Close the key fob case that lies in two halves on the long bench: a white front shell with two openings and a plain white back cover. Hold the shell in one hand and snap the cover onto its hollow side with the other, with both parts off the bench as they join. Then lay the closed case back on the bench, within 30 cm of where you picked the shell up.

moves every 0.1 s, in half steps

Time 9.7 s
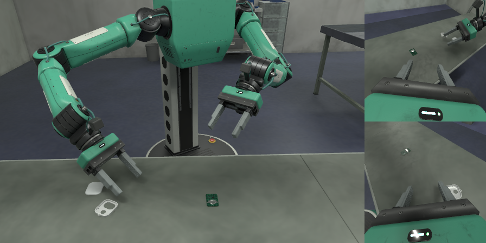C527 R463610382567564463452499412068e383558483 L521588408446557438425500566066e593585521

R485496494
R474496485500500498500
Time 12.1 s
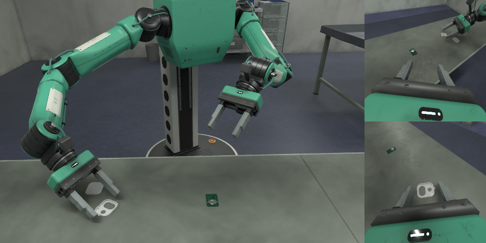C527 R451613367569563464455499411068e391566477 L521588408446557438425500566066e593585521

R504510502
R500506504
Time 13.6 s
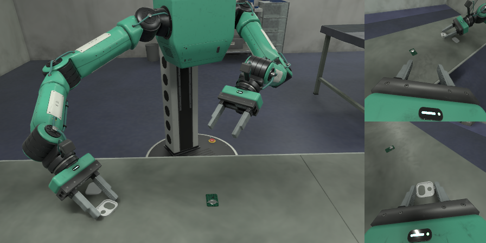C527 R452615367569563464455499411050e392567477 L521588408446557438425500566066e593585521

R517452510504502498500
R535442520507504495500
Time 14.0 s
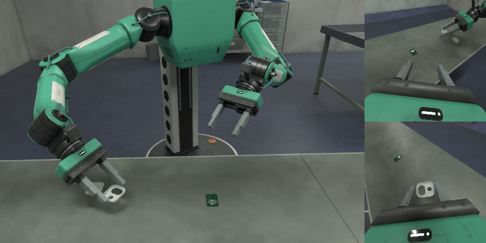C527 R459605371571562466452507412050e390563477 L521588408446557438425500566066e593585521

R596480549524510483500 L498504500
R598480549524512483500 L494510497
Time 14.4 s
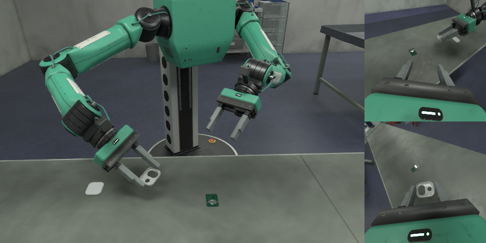C527 R480602381575559471447528420050e390563477 L520591407446557438425500566066e591585521

R598482549522510483500 L482528480
R598482549524510485500 L477528477
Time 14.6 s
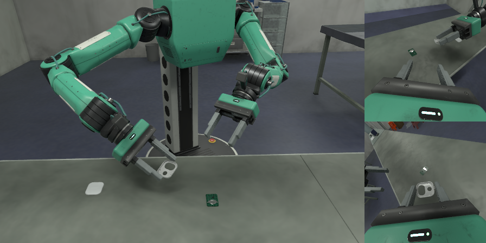C527 R490600386578556472446537425050e392564476 L518594404446557438425500566066e588585520

R588484544522510485500e522506481 L477524477
R577486537519508488500 L479520478
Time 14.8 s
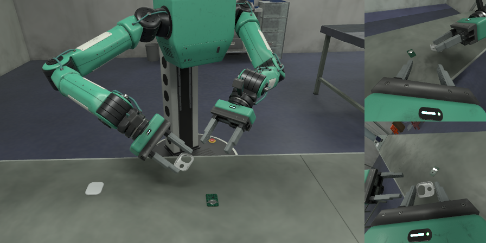C527 R498599389579555474446545429050e394564474 L516596402446557438425500566066e584584519

R560488531515506490500 L484516484
R547490527511506493500 L486512487
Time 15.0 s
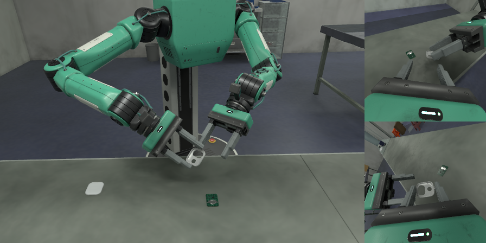C527 R507598393581553476446553435050e396565472 L513599399446557438425500566066e581583517

R535490520507504493500 L491508493
R524492513505502495500 L496504496
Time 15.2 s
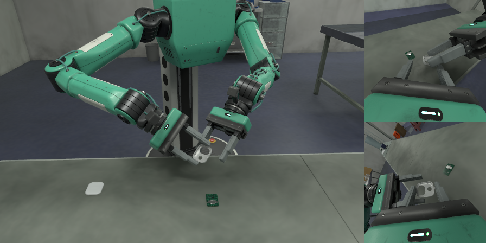C527 R510597395582552476446556437050e397565472 L512600398446557438425500566066e579582517

R515496508 L498502498
R509498505
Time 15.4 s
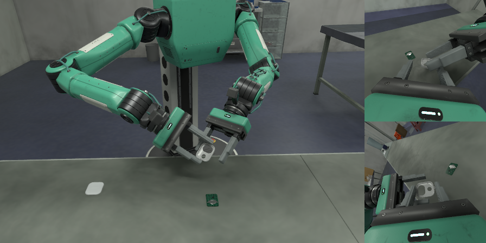C527 R512597396582551476446557438050e397566471 L512601397446557438425500566066e578582517

R502496504500502500500
hold
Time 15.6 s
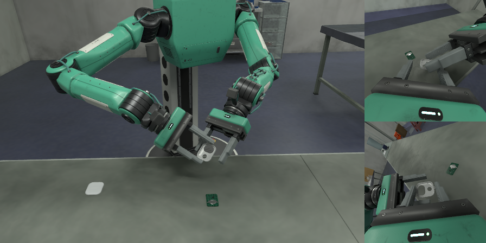C527 R513597396582551476446558439050e398566471 L512601397446557438425500566066e578582517

hold
R500498502 L500498502
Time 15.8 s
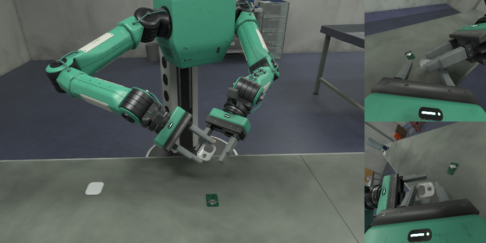C527 R513596396582551476446558439050e397566471 L512601397446557438425500566066e578582517

hold
hold
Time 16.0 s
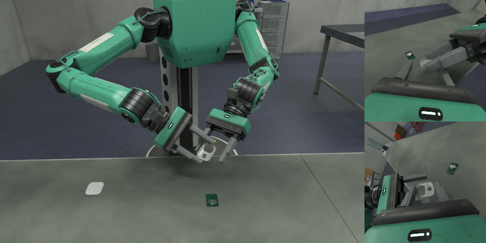C527 R513597396582551476446558439050e397566471 L512601397446557438425500566066e578582517

hold
L494500503500500500484
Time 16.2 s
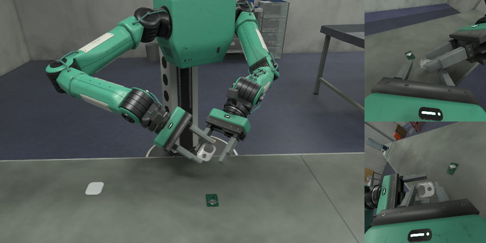C527 R513597396582551476446558439050e397566471 L511601397446557438425500566066e578582517

L490502501e491488493
L488502501500502500500
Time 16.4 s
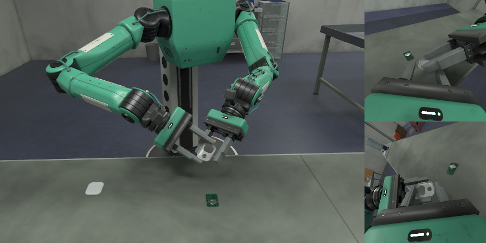C527 R513597396582551476446558439050e397566471 L510601397446557438425500566050e577581516

L492502501500502500500
L492500503
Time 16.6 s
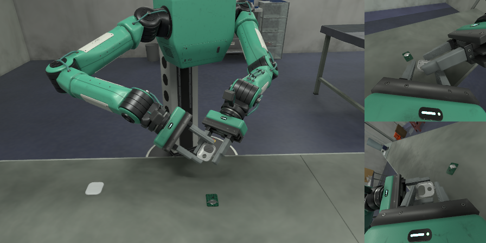C527 R513597396582551476446558439050e397566471 L509602397445557439425500566050e577581516

L496498502
hold
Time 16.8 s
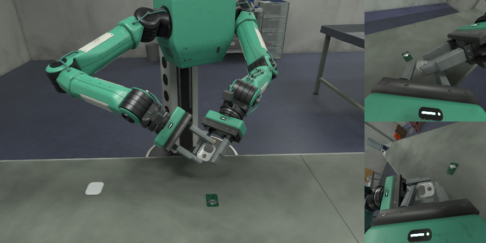C527 R512597396582551476446558439050e397566471 L509602397445557439425500566050e576581516

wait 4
L500498502500500500481
hold
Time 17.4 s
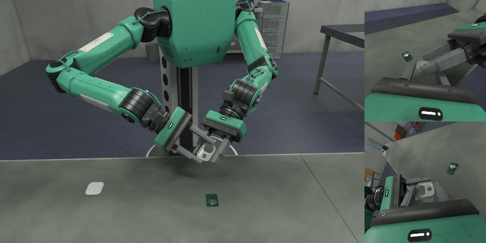C527 R512597396582551476446557439050e397566471 L509602397445557439425500566042e576581516

hold
hold
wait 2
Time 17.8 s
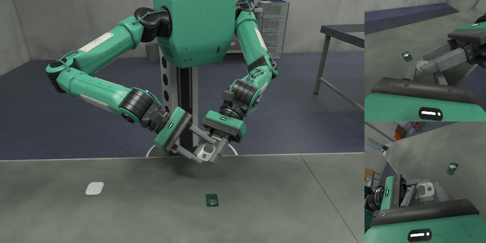C527 R512597396582551476446558439050e397566471 L509602397445557439425500566042e576580516

R500498504500500500512
hold
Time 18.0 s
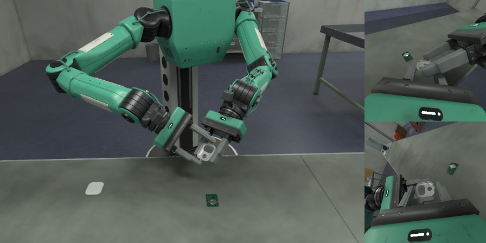C527 R513597396582551476446558439062e397566471 L509602397446558439425500566042e576580516

hold
hold
R498492498
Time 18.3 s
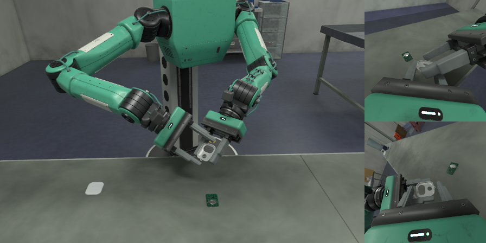C527 R512597396582551476446558439062e397566471 L509602397445557439425500566042e576580516

R495482495
R483474490498498500500
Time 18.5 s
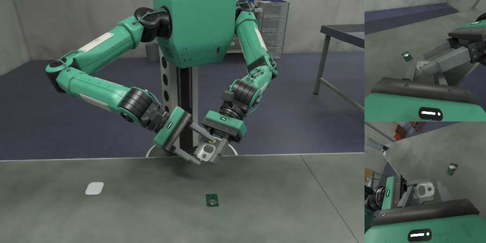C527 R512595395582551476446558439062e397565471 L509602397445557439425500566042e576580516

R468468486496494500500
R444474482490488503500
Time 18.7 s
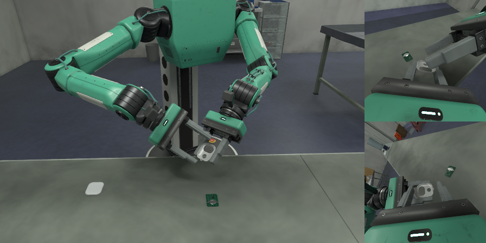C527 R509592394583551476447557437062e396564472 L509602397445557439425500566042e576580516

R418488487485482506500
R398500492481476508500
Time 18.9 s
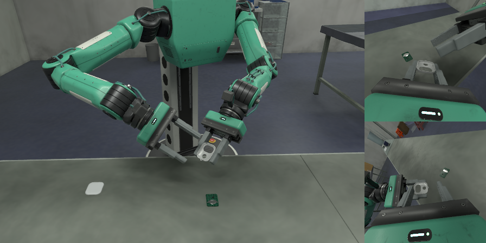C527 R500591392583552479450552431062e393563474 L509602397445557439425500566042e576580516

R392506493479474509500
R390508491477472509500
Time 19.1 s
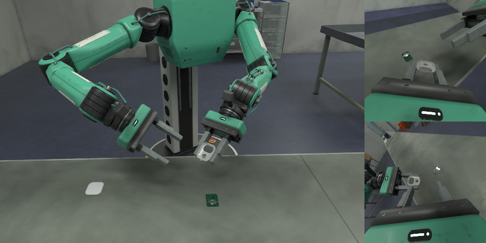C527 R489592391583553483455545423062e389561477 L508602397445557439425500566042e576580516

R390510493477472511500
R390508493477472511500
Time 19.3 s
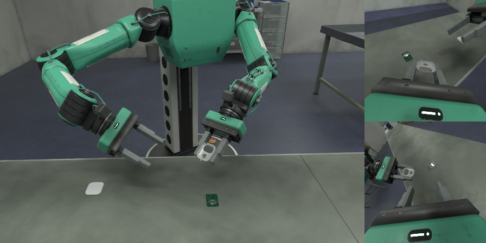C527 R477593390583555487462537415062e387559479 L509602397445557439425500566042e576580516

R390508493477472509500
R390508493477472509500
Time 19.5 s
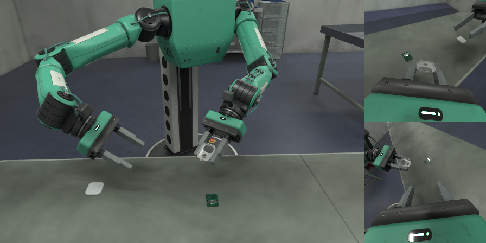C527 R465594389582556491470528409062e385558481 L509602397445557439425500566042e576580516

R390510493477474509500
R390508491477474509500
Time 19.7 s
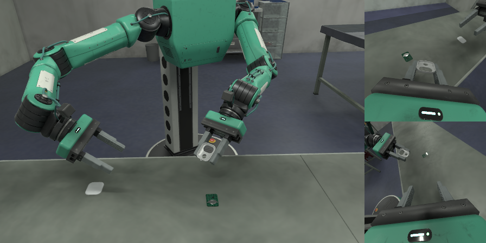C527 R453595388581558494479519404062e384557481 L508602397445557439425500566042e576580516

R390510493477472511500
R399516494479474511500
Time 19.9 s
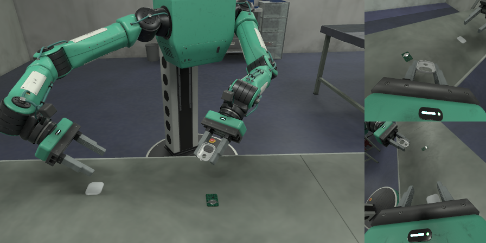C527 R441597386579561497488510401062e384557481 L508602397445557439425500566042e576580516

R415526494481478508500
R443536497487484506500
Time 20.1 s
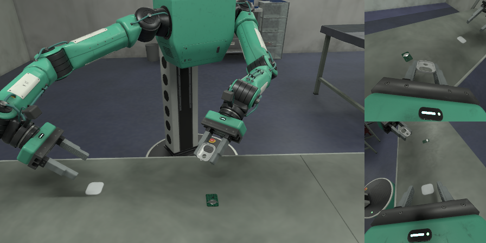C527 R431599386578563499496503400062e386558480 L508602397445557439425500566042e576580516

R478542499493492505500
R502540502
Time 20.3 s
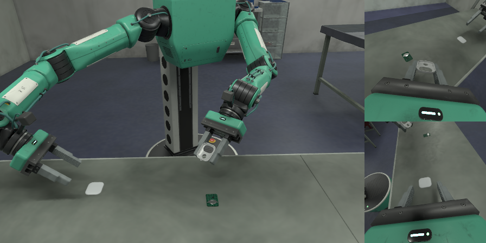C527 R428604385577564500500500400062e387560479 L508602397445558439425500566042e576580516

R508530503
R506518503500500500500
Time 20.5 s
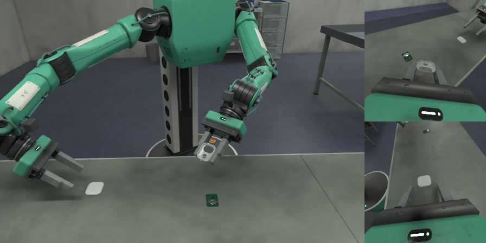C527 R429607385577564500500500400062e388562479 L509602397445557439425500566042e576580516

R502508502
R502502502
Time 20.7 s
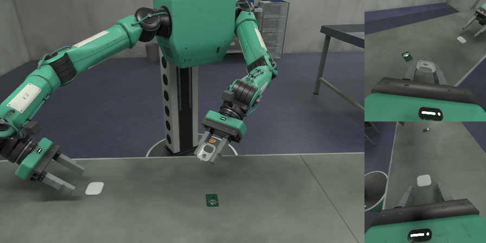C527 R429609385577564500500500400062e389562478 L509602397445557439425500566042e576580516

hold
R500498504
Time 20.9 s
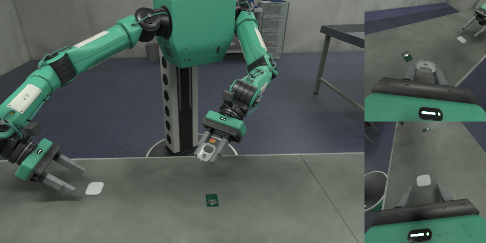C527 R429609385577564500500500400062e389563478 L509602397445557439425500566042e576580516

hold
hold
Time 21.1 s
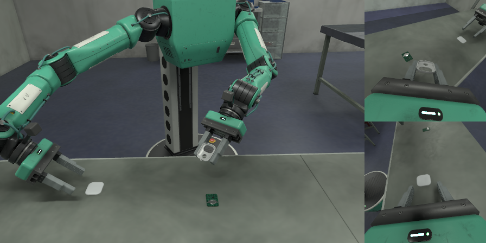C527 R429610385577564500500500400062e389563478 L509602397445557439425500566042e576580516

hold
R513500505
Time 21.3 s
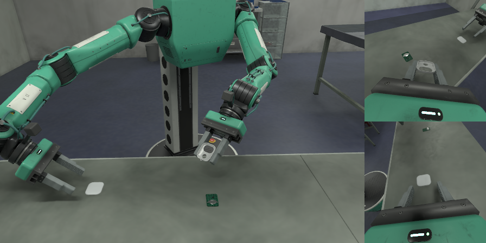C527 R429610385577564500500500400062e389563478 L509602397445557439425500566042e576580516

R527504507
R541510509
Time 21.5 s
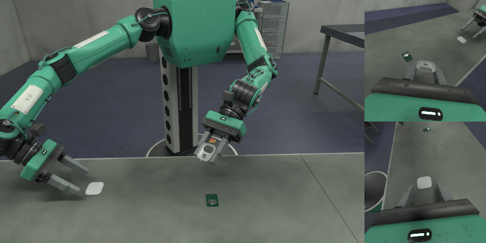C527 R433611385577564500500500400062e389563478 L509602397445557439425500566042e576580516

R548514511498498500500
R537516510
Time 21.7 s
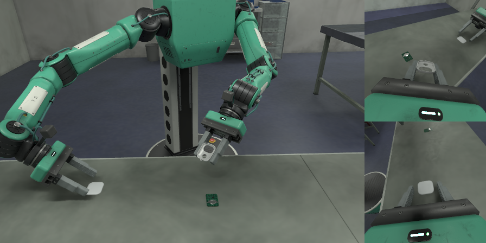C527 R438613386577564500501499400062e389564479 L509602397445557439425500566042e576580516

R521518506
R508512503
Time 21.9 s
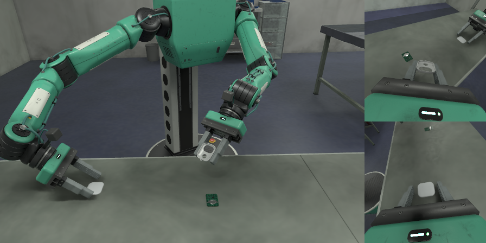C527 R439615386577564500501499400062e389565479 L509602397445557439425500566042e576580516

R504508504
R500504504
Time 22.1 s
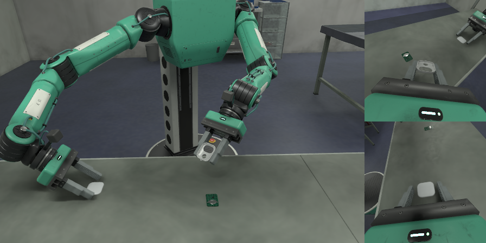C527 R439615386577564500501499400062e389565479 L508602397445557439425500566042e576580516

R500506504
hold
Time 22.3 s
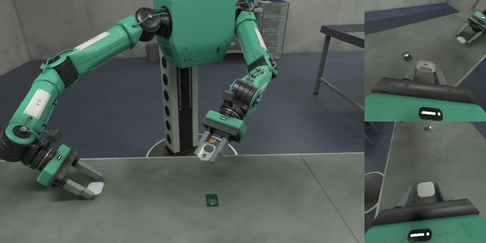C527 R439615386577564500501499400062e389565479 L509602397445557439425500566042e576580516

hold
hold
R502500504
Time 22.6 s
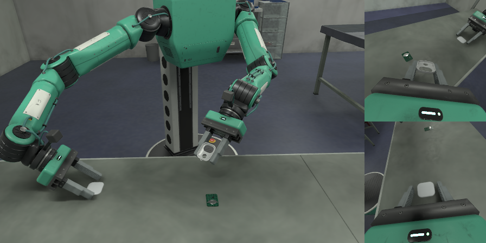C527 R439615386577563500501499400062e390566479 L509602397445557439425500566042e576580516

R502496504
R502494502
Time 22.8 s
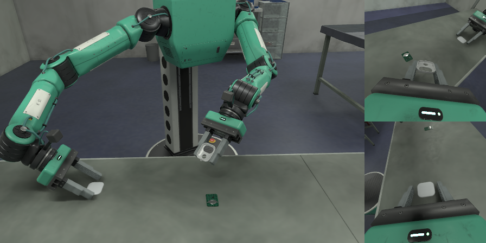C527 R439615386577564500501499400062e389565479 L508602397445558439425500566042e576580516

hold
hold
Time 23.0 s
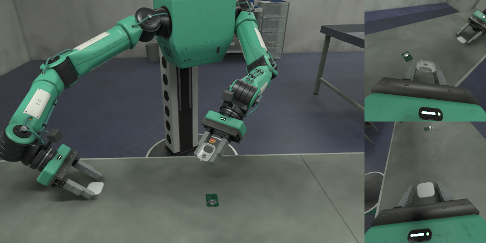C527 R439615386577564500501499400062e389565479 L508602397445557439425500566042e576580516

hold
R500496504
hold
R500496504500500500483
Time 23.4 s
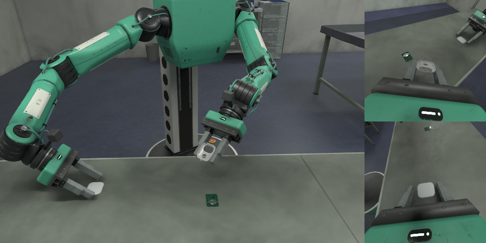C527 R439615386577564500501499400062e389565479 L508602397445557439425500566042e576580516

hold
hold
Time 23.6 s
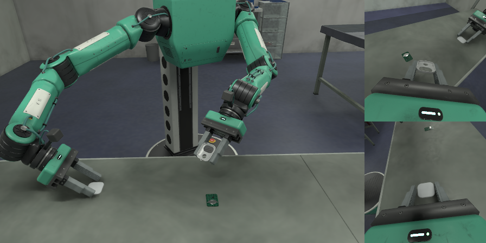C527 R439615386577564500501499400047e389565479 L509602397445557439425500566042e576580516

hold
R500500502500500500497
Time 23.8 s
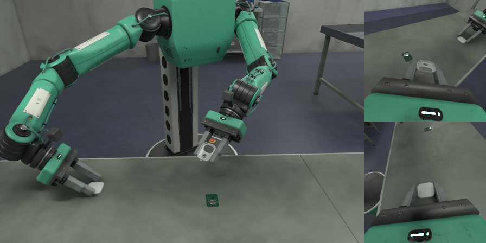C527 R439614386577564500501500400046e389565479 L509602397445557439425500566042e576580516

hold
hold
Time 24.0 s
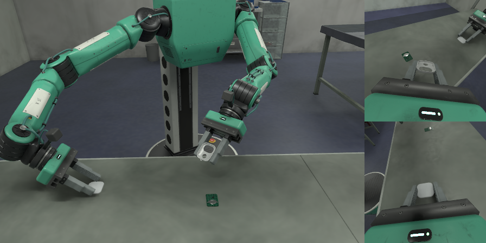C527 R439614386577564500501500400043e389565479 L509602397445557439425500566042e576580516

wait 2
R500498502
R500498502500500500503
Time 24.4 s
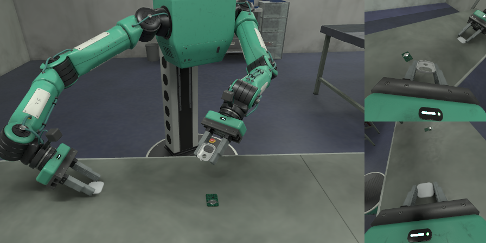C527 R439614386577564501501500400043e389565478 L509602397445557439425500566042e576580516

hold
hold
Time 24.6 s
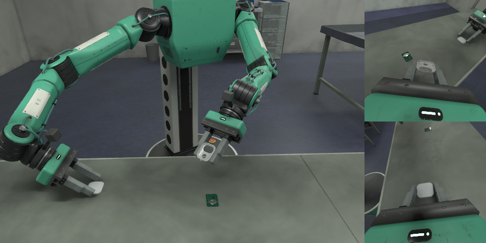C527 R439614386577564501501500400046e390565478 L508602397445557439425500566042e576580516

hold
R500496504498500500511
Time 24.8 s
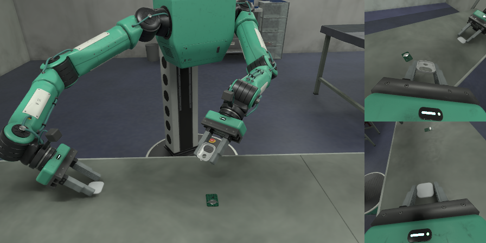C527 R439614386577564501501500400056e390565478 L509602397445557439425500566042e576580516

hold
R503494506
